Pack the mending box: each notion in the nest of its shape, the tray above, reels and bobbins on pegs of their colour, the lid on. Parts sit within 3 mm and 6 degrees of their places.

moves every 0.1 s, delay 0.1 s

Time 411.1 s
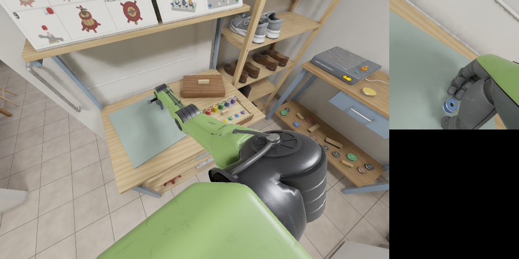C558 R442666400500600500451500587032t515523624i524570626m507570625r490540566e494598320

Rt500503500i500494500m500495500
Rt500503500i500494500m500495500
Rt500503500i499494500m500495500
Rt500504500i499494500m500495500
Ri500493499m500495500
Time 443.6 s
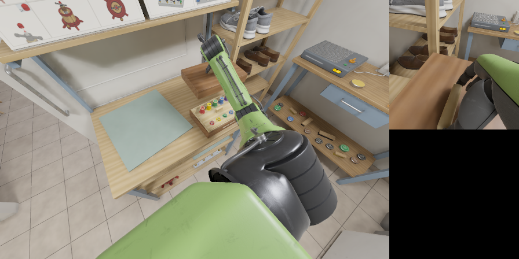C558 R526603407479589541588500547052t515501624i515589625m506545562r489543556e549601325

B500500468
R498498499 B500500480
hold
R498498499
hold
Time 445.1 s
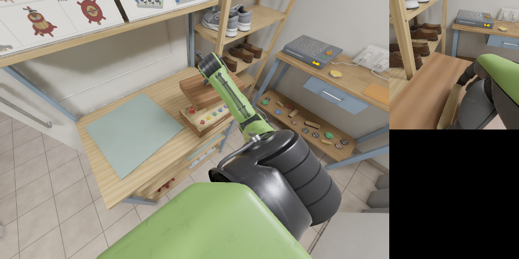C558 R523612393479589540586498550052t515501624i515589625m506545562r489543556e557607317

R493519469500494499500
R494517472499494500500
R495514476499495500500
R497508485
R498503494500498500500
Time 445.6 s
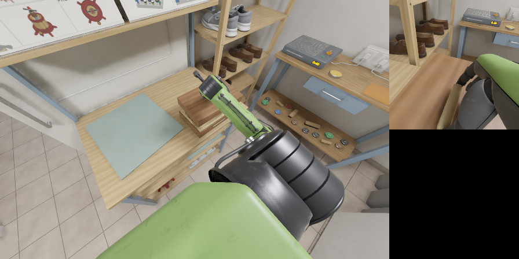C558 R521621378476589538581497559052t515500624i515589625m506545562r489543556e565613305

hold
hold
R499505502500499500500
R499513503501497501500
R500518502501497501500
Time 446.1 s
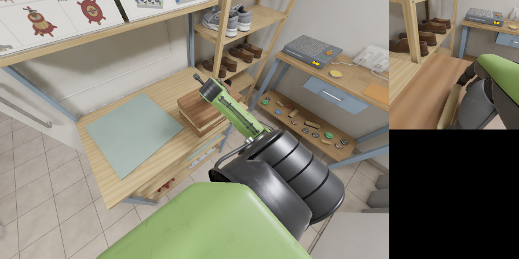C558 R521624379475589538580497560052t515500624i515589625m506545562r489543556e566613304

R501518500500497501500
R500514500
R500510499500499501500
R499505499
hold
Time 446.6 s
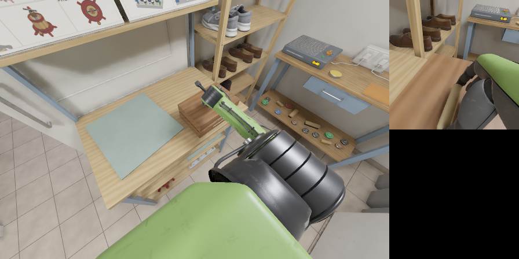C558 R521632379472588538577498563052t515500624i515589625m506545562r489543556e569614300

hold
hold
R499499500499500500500
R499499500499500499500
R500499500499500499500t501526499
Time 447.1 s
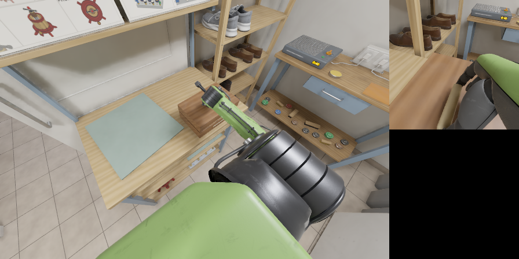C558 R521632379472589537577498563052t515500624i515589625m506545562r489543556e569615300

R500500499499500499500
R500501499
R500502499499500500500
R500503500
R500504500
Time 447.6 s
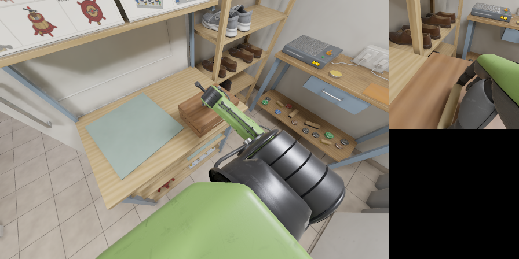C558 R521633379473590535577498563052t514501624i515589625m506545562r489543556e568615300

R500504499500500501500
R500503499
R500503499
R499503499
R499502499
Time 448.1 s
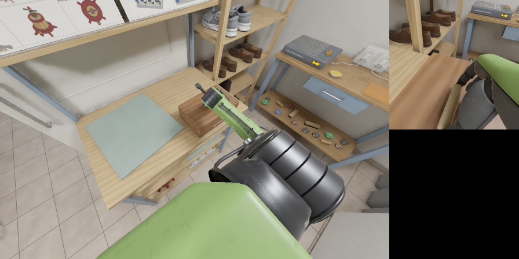C558 R521636379472589535577499563052t514501624i515589625m506545562r489543556e568615299

R499500500500500500500
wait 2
R500501500t501513500i501487500
Rt500499500i500499500
Rt500498500i500501500
Rt500497500i500502500
R499500500t500497500i500503500
Rt500493500i500509500m500499503r500499502
Rt500490499i500513499m500498507r500499505
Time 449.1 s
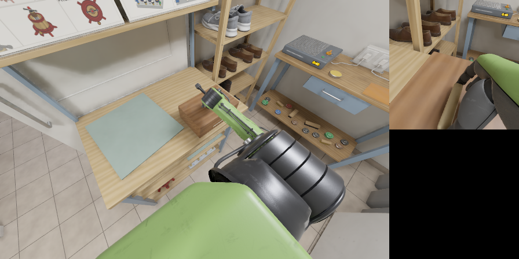C558 R521636379472589535577500563058t515497624i515594625m506545562r489543556e568616299

Rm500498508
R500500500i501504499m500499507r500499505
Rm500500505r501499505
hold
Rm500501502r500499503
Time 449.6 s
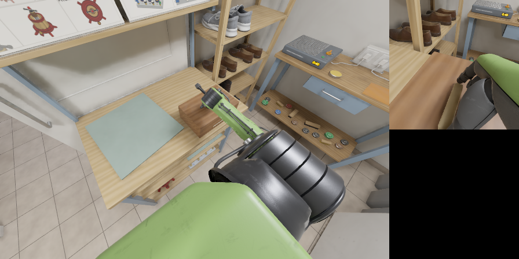C558 R521636379472589535577500563071t515488623i515605624m506543572r490541563e568616299

Rr500499502
Rm500500501
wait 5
R500499500
R500495500
R499487500500501499500
R499477499501501498500
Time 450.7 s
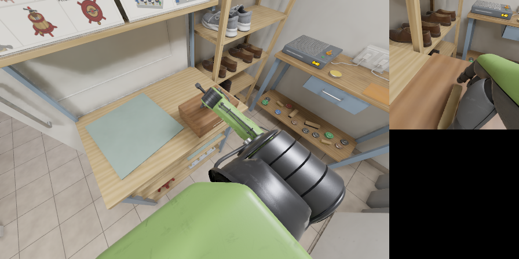C558 R521635380472589535578499563072t515488623i515605624m506543574r490540566e568616299

R500468498503501497500
R504461493504500496500
R511458485506499493500
R517459477507498491500
R521466472508498490500
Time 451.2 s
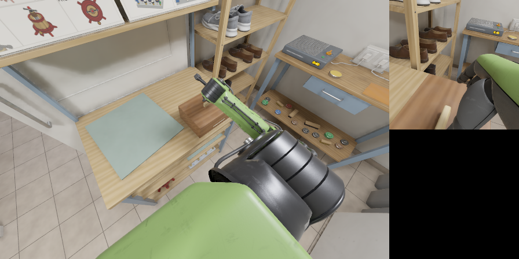C558 R524616375480588542577488563072t515488623i515605624m506543574r490540566e571610304

R520473472507497490500
R518477474507497490500
R512483482505498493500
R505492491
hold
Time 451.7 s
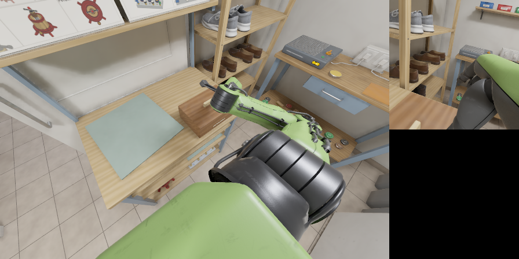C558 R533604364491585552571469563072t515488623i515605624m506543574r490540566e587594305

hold
hold
hold
hold
R501500500
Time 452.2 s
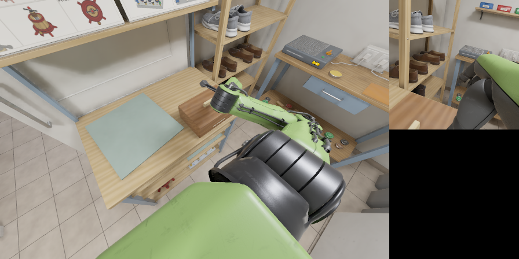C558 R533604364491585551571469563072t515487623i515605624m506543574r490540566e587594305

hold
R501500500
R501500500500500500500
hold
R500500500
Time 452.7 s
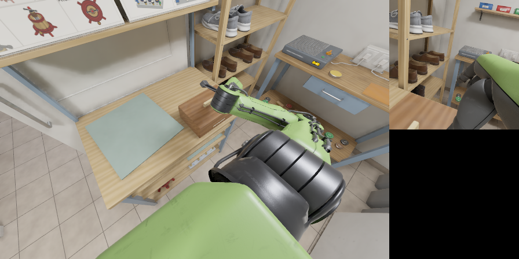C558 R533604364492585552571469563072t515488623i515605624m506543574r490540566e588593305

hold
hold
hold
hold
hold
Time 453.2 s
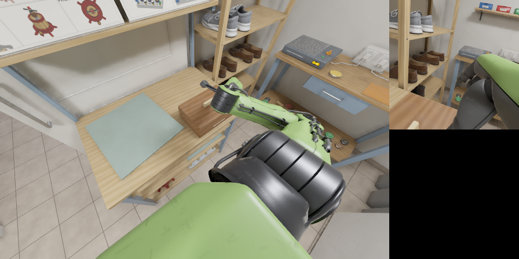C558 R533604364492585552571469563072t515487623i515605624m506543574r490540566e588593305

hold
hold
hold
hold
hold
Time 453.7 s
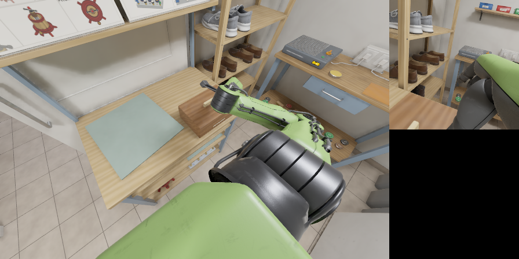C558 R533604364492585552571469563072t515487623i515605624m506543574r490540566e588593305

done
